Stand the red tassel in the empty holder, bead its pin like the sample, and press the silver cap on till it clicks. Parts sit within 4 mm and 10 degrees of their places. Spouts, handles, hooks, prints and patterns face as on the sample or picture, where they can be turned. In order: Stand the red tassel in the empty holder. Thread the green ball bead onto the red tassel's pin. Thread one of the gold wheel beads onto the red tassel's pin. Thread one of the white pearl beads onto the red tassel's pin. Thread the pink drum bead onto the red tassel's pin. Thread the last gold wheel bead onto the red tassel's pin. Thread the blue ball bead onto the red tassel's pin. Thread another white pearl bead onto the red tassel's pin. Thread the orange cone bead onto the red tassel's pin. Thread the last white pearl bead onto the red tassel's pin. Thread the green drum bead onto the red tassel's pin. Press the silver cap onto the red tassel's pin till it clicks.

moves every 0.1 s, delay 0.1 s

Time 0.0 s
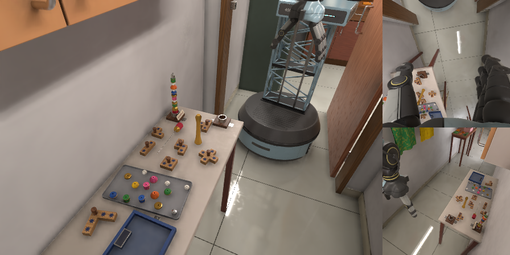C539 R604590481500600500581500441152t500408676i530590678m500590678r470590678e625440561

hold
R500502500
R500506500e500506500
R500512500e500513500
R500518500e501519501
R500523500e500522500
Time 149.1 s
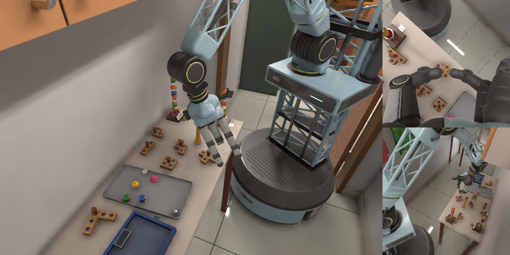C539 R519636402535593510529499404016t500479658i530622659m500518660r470621661e560494457

R471513467501480496500i500504496r500503497
R470512470501480497500
R467513471501480497500r500505496
R465514474500480497500r500503497
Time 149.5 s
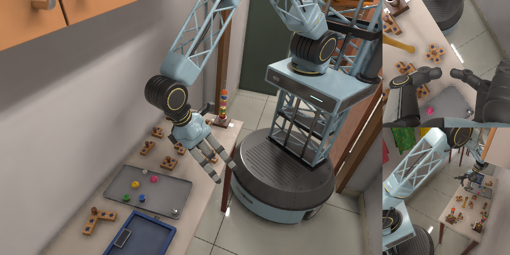C539 R506642388535591523557499418016t500479658i530622660m500518660r470620661e546513442

R462515477500479497500
R459515481500479498500r500505496
R456515486499479499500r500505496
R452515492498480499500
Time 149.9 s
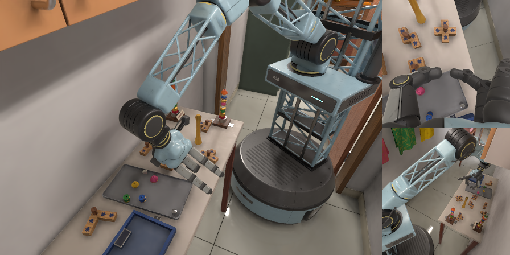C539 R489647380531589533578496438016t500479658i530622660m500518660r470622659e537531433

R448515499497480499500
R445515506495480499500
R446514513494482499500r500501499
R451513519492484499500
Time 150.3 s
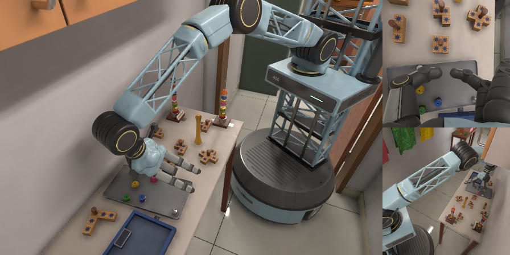C539 R468653382524590535592490462016t500479658i530622660m500518660r470624657e528547432

R463511519492487499500
R478506514493492499500
R491503506496496500500
R497501502
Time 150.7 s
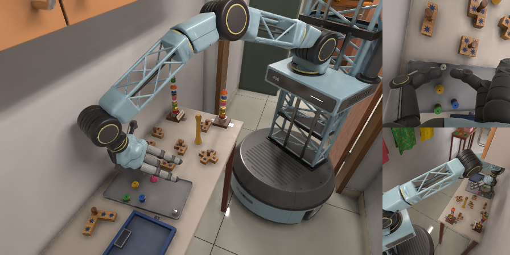C539 R458657387522593530596485475016t500479658i530622660m500518660r470625657e524551438

hold
hold
hold
hold
R501507502
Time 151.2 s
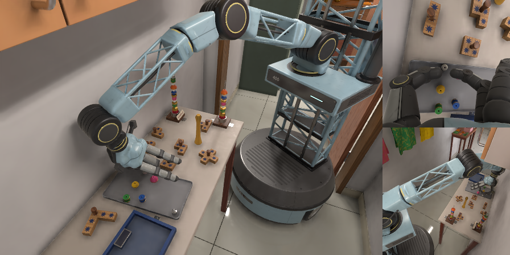C539 R457657387521593530596486475016t500479658i530622660m500518660r470625657e524551438

R501513504
R501516504
R500513502
hold
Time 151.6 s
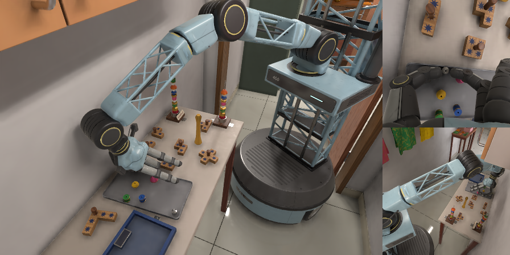C539 R458662388522593530596486475016t500479658i530622660m500518660r470625657e523552438

R500503500
hold
Rt500503500i500503497m500496500
Rt500505500m500495500
Rm500495500
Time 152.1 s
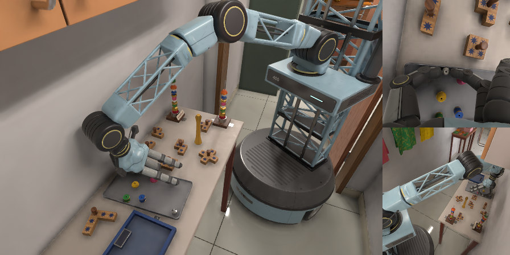C539 R458663388521593530596486475013t500480658i530622660m500517660r470625657e523553438

Rt500504500m500495500
Rt500499499m500499499
Rt500501498i500502498m500496497r500497503
Rt500502498i500497502m500495497r500493506
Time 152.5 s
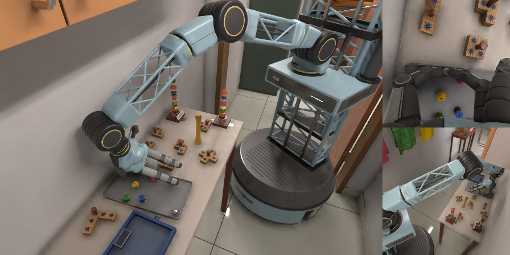C539 R458663388521593530596486475009t500482658i530621660m500514660r470625657e523553438

Ri500495504r500493506
Ri500495504r500492506
Ri500498502r500492506
Ri500499501r500492506
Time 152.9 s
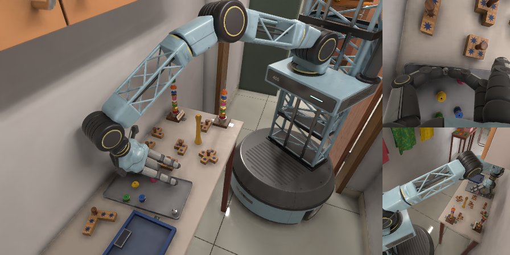C539 R458663388521593530596486475009t500482658i530613667m500514660r470617663e523553438

Rr500492505
hold
R500499500i500499501r500495503
R500492500r500494503
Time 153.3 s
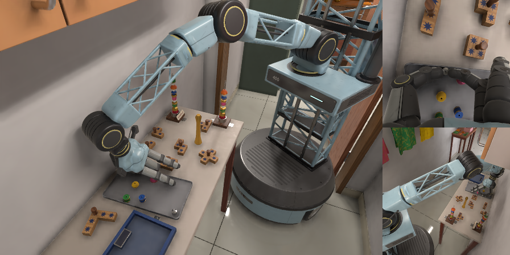C539 R458663388521593530596486475009t500482658i530611668m500514660r470607670e523553438

R502484498
R509479486499499500500
R518480473500498500500r500497501
R529481463500496500500
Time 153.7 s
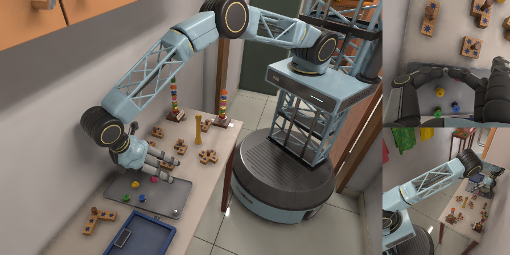C539 R460657385521593529596486476009t500482658i530611668m500514660r470601673e525549436

R536479463501495501500
R543475473501492502500
R548475487501491502500
R548475507500491502500e530443509
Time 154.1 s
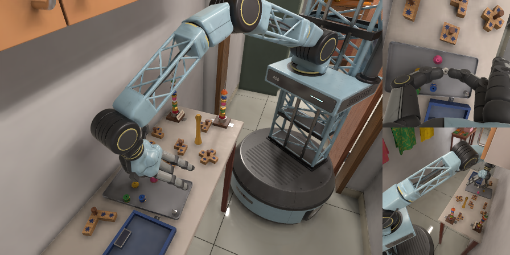C539 R472650373518593532598488483009t500482658i530611668m500514660r470599674e532542431

R544477524500493501500
R539478536
R536479542
R533480546
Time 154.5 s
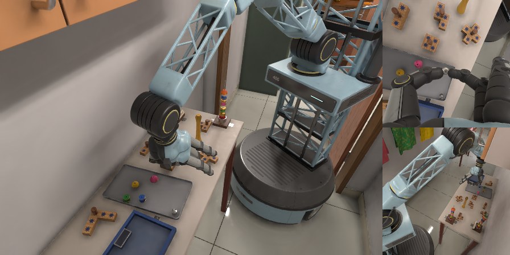C539 R492639382511594533599490493009t500482658i530611668m500513660r470599674e546514441

R531481548
R528481549
R527481549
R526481550
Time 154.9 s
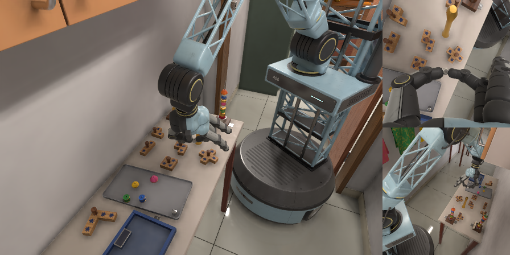C539 R504632401512594533599490493008t500482658i530611668m500513660r470599674e556498454

R526481550
R525480551
R525479550
R525479550
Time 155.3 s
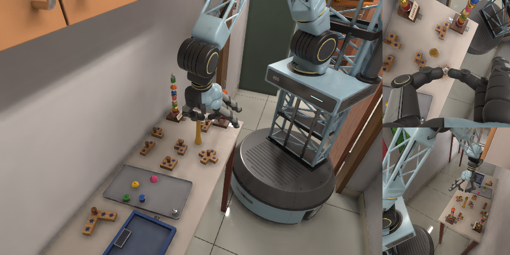C539 R515624421512594533599490493008t500482658i530611668m500513660r470599674e568485467

R525479549
R525479550
R524478549
R522480544
